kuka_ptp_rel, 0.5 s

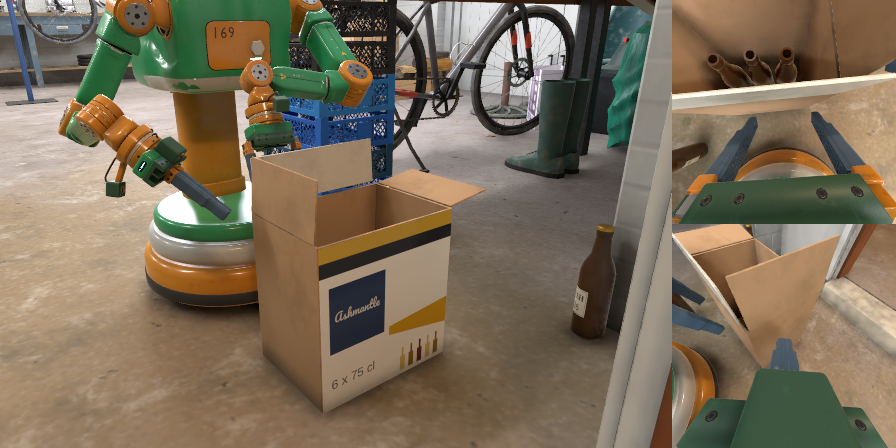R joints -10 29 11 113 68 -69 -48, 377 -166 313, 52 58 -64, 75 -67 0, 0. L joints 51 7 -89 113 27 -103 98, 312 -18 290, 41 -2 -91, 2 -100 3, 80. Torso joints 256. Camera 1101 -441 573, -77 53 -35, 57 82 -2

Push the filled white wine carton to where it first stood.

R: PTP_REL {A1 -0.12, A2 0.13, A3 0.25, A4 0.36, A5 0.13, A6 -0.22, A7 0.24}
L: PTP_REL {A1 0.24, A2 0.47, A3 -0.87, A4 0.30, A5 -0.59, A6 0.24, A7 0.26}
SET_torso({t1 -7.9})
